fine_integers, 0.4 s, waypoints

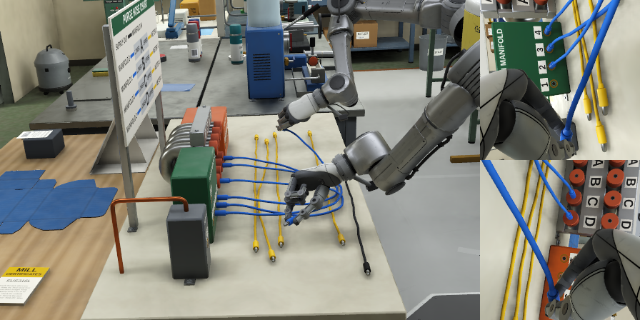R 640 -237 88, 53 -60 -60, 75 66 -1, 1, tips 16 38 134, 17 62 135, 7 49 68, -11 47 60. L 644 407 89, 52 60 -61, -75 66 0, 1, tips 17 -38 134, 17 -62 135, 7 -48 67, -12 -47 60. Base. Camera 703 1627 724, 4 -93 -37, -100 -2 -5
63971,-23675,8833,9229,20635,-4655,110,1644,3792,13448,1724,6153,13497,716,4892,6774,-1097,4709,6026,64417,40696,8877,-9365,20694,4622,66,1657,-3834,13380,1718,-6197,13509,707,-4844,6733,-1159,-4705,6016,0,0,0

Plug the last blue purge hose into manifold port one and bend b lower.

72336,-11028,9474,4085,22197,-2207,0,1943,6886,12148,2348,3269,12044,712,4892,6786,-1096,4706,6032,72603,36696,9506,-3937,22340,2117,37,1958,-6735,12166,2316,-3305,12112,702,-4849,6731,-1162,-4711,6018,18,1,0
